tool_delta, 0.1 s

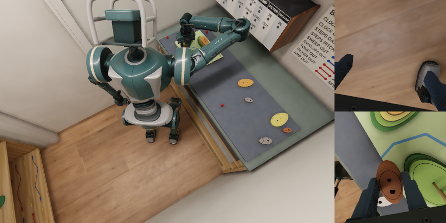R 50 880 826, 0 100 0, 97 0 23, 35. L -541 1434 670, -1 100 0, 100 1 -9, 110. Base. Camera 1773, -8 92 38, 100 8 0

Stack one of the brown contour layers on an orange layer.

R516550475500500494488 L500500500 B500500500
